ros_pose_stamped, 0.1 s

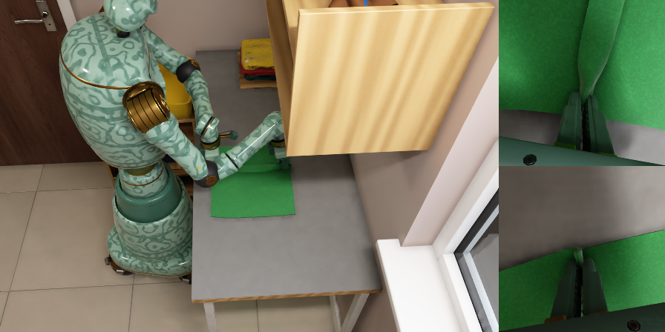R 496 -276 831, 17 -13 -98, -32 -94 7, 4. L 259 -195 833, 8 -10 -99, -32 -95 6, 4. Base. Camera -30 -1242 2193, 23 58 -78, 93 -37 0
right_pose: {position: {x: 0.4958, y: -0.2761, z: 0.8314}, orientation: {x: 0.981, y: -0.159, z: 0.095, w: 0.053}}
right_gripper: {position: 0.0044}
left_pose: {position: {x: 0.2586, y: -0.1949, z: 0.8325}, orientation: {x: 0.985, y: -0.160, z: 0.049, w: 0.040}}
left_gripper: {position: 0.0044}
base: {forward: 0.0000, left: 0.0000, turn_left: 0.000}

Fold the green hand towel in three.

right_pose: {position: {x: 0.4955, y: -0.2781, z: 0.8319}, orientation: {x: 0.981, y: -0.159, z: 0.094, w: 0.052}}
right_gripper: {position: 0.0334}
left_pose: {position: {x: 0.2578, y: -0.1978, z: 0.8332}, orientation: {x: 0.985, y: -0.160, z: 0.049, w: 0.041}}
left_gripper: {position: 0.0334}
base: {forward: 0.0001, left: 0.0001, turn_left: 0.000}
